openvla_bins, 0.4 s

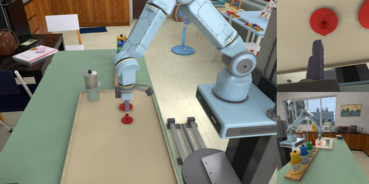R -47 64 890, 0 84 54, -9 -54 84, 72. Base. Camera 1428, 0 -84 -54

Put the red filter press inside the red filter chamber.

128 139 129 128 128 128 255 128 128 128
